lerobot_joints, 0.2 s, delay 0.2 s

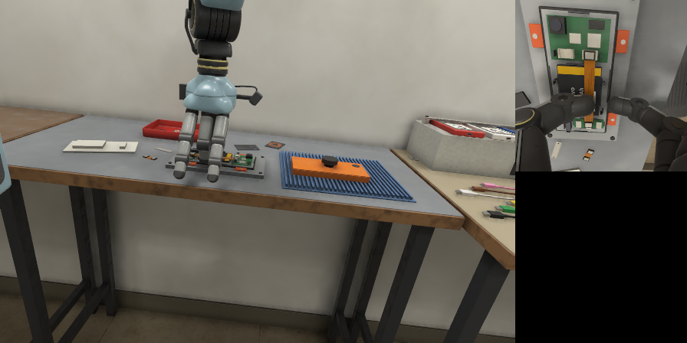R joints 75 44 49 121 125 -41 25, 506 -323 24, 0 -1 -100, -97 24 0, 14, tips 0 -20 157, 30 124 157, 0 18 160, -30 124 157. Torso joints 475. Camera -128 -285 254, 90 -21 -37, -19 -98 10
{"j1.pos": 75.3, "j2.pos": 44.1, "j3.pos": 49.3, "j4.pos": 120.9, "j5.pos": 125.5, "j6.pos": -40.7, "j7.pos": 24.9, "grip.pos": 10, "thumb_x.pos": 0.0, "thumb_y.pos": -19.7, "thumb_z.pos": 157.1, "index_x.pos": 30.3, "index_y.pos": 124.4, "index_z.pos": 157.2, "middle_x.pos": 0.0, "middle_y.pos": 18.1, "middle_z.pos": 160.4, "ring_x.pos": -30.3, "ring_y.pos": 124.3, "ring_z.pos": 157.4, "t1.pos": 474.6}

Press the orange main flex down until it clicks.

{"j1.pos": 74.8, "j2.pos": 44.7, "j3.pos": 48.5, "j4.pos": 121.0, "j5.pos": 124.7, "j6.pos": -40.2, "j7.pos": 25.5, "grip.pos": 10, "thumb_x.pos": 0.0, "thumb_y.pos": -20.9, "thumb_z.pos": 159.4, "index_x.pos": 30.3, "index_y.pos": 124.6, "index_z.pos": 157.6, "middle_x.pos": 0.0, "middle_y.pos": 18.2, "middle_z.pos": 160.4, "ring_x.pos": -30.3, "ring_y.pos": 124.4, "ring_z.pos": 157.3, "t1.pos": 474.3}
